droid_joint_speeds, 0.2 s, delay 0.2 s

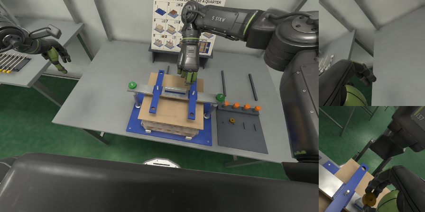R joints 99 9 -110 57 -47 107 45, 469 -77 1014, -1 -2 -100, -100 -3 1, 19, tips 14 30 124, 24 65 125, 6 64 125, -10 42 56, -22 41 51. L joints 112 86 -107 114 -115 70 -128, 456 437 1055, 0 0 -100, -94 -34 0, 51, tips 15 -14 124, 24 -80 125, 6 -80 125, -10 -40 66, -21 -39 60. Torso joints 460. Base. Camera 91 9 1413, 50 5 -86, 10 -99 0

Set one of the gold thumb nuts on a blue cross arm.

[-0.31, -0.61, 0.64, -0.82, -0.29, -0.16, 0.96, 0.96, 0.000, 0.000, 0.000, 0.000, 0.000, 0.000, 0.000, 0.000, 0.000, 0.000, 0.000, 0.000, 0.000, 0.000, 0.000, 0.00, 0.00, 0.00, 0.00, 0.00, 0.00, 0.01, 0.47, 0.000, 0.000, 0.000, 0.000, 0.000, 0.000, 0.000, 0.000, 0.000, 0.000, 0.000, 0.000, 0.000, 0.000, 0.000, 0.000, 0.000, 0.000, 0.00]
